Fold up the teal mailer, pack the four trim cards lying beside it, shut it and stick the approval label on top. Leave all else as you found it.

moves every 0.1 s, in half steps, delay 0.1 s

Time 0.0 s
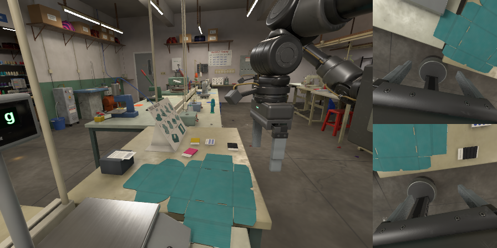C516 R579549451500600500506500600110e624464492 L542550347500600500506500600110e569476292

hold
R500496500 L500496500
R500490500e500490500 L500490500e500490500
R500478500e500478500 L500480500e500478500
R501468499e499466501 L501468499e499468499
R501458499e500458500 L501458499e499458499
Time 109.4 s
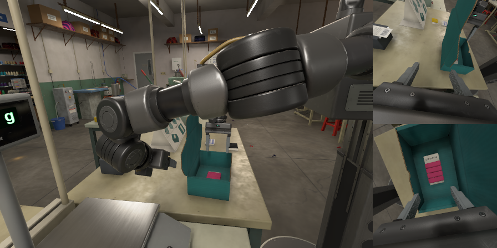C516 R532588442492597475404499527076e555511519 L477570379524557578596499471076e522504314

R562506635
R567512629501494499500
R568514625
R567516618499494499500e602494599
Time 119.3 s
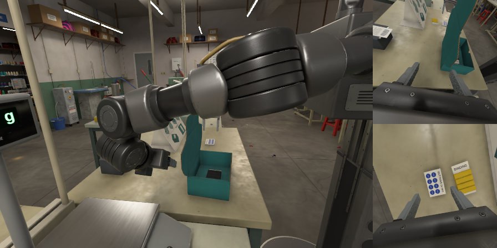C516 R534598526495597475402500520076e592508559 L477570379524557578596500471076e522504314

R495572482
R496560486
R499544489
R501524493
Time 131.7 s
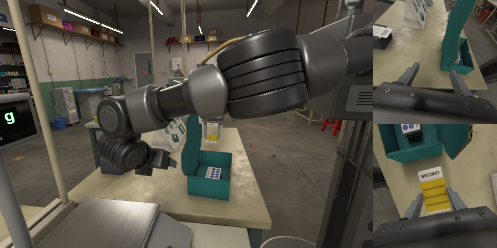C516 R531588475494597476403500524059e570508542 L477570379524557578596499471076e522504314

R520492357
R491496359e427506390
R469500366500502500500e432500381
R462500371e438480381
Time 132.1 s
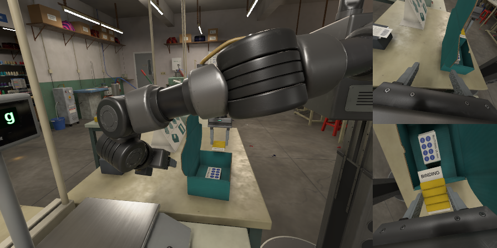C516 R534587448494597475404500527059e558511525 L477570379524558578596499471076e522504314

R462502383e449478385
R463510397e464492399
R469530417e479516415
R477550442499500501500
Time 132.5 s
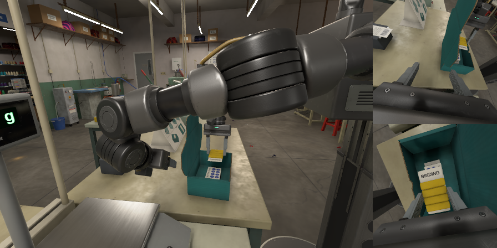C516 R527589426493597476404500528059e547508502 L477570379524557578596499471076e522504314

R485562468
R491562489
R494550500e511544494
R497538503e510534498
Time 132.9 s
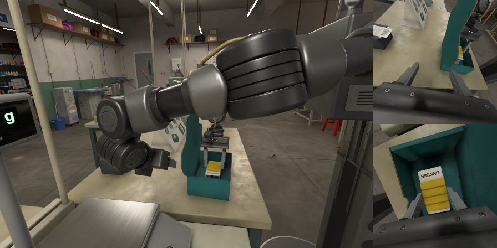C516 R524601419493597475404500527059e547517492 L476570379524557578596499471076e522504314

R500524503
R501514501
R500506500
hold
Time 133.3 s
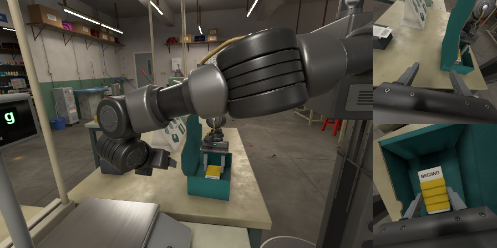C516 R524604420492597475404500527059e548519492 L477570379524557578596500471076e522504314

hold
R500500500
hold
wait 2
R500500500
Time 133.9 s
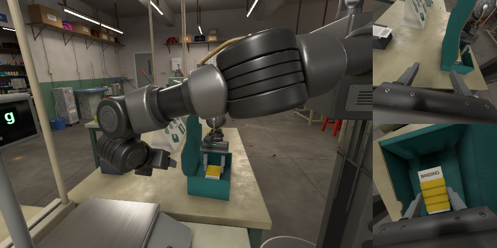C516 R524604419493597475404500528059e548519492 L477570379524557578596499471076e522504314

hold
hold
hold
R500500500500500500517
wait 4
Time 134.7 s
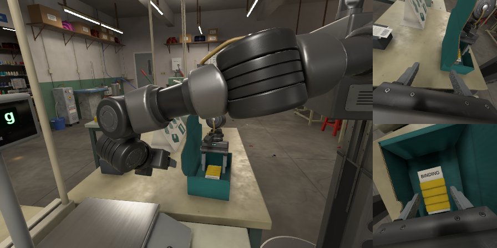C516 R524604419493597475404500528076e548519492 L477570379524557578596499471076e522504314

R506472505
R511428512
R520410544
R534428586
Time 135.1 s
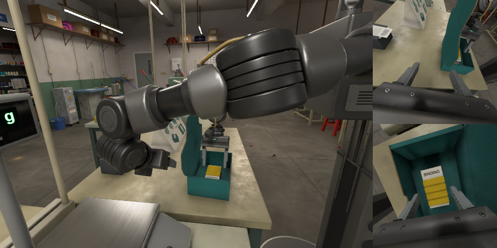C516 R525595421492597475404500527076e547516494 L476570379524557578596499471076e522504314

R544458622499500499500
R549476637496500499500e553482643
R543464629483500504500
R532432606464500511500
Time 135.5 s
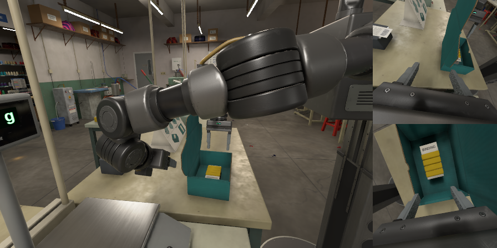C516 R533586446491595471404500528076e557510523 L476570379524557578596499471076e522504314

R514396569450500514500
R498374536446498516500
R474376514447498515500
R450394509451498513500
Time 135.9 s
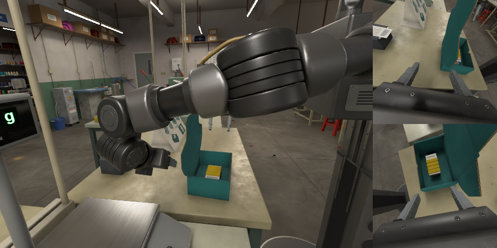C516 R534564456483579441404499527076e577507549 L477569379524558578596500471076e522504314

R427422510455500511500e540504530
R416448514458500511500
R420472518469500510500
R433484515482500505500
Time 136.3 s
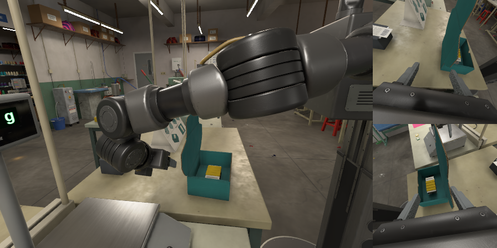C516 R519553458479560423404500527076e582509552 L477570379524557578596499471076e522504314

R455490508
R477494501
hold
R500500500
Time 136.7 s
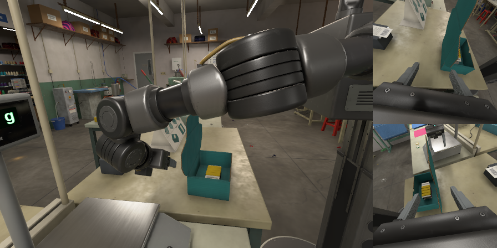C516 R513551459478558421404501527076e580509551 L476570379524557578596499471076e522504314

hold
R497506495500500500476 L504506511500500500476
R488526462 L516530546500498500500
R479548433 L526548576
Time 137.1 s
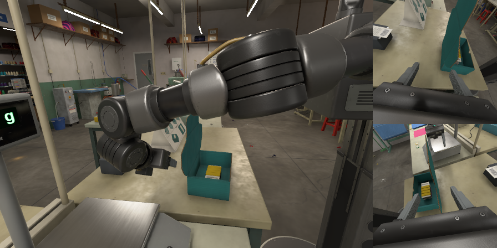C516 R512553457478557421404500527061e578510549 L478572382523558578596499472063e522506315

R477556423500502500500 L521538561500498500500
R479548436 L507516528
R489528464
hold
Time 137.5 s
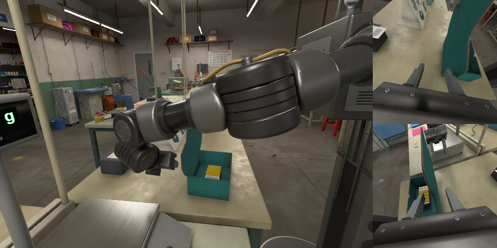C516 R508562445478557421404501527052e571517540 L480577390523558579596499472052e523511316

R501500499
hold
R500500500
hold
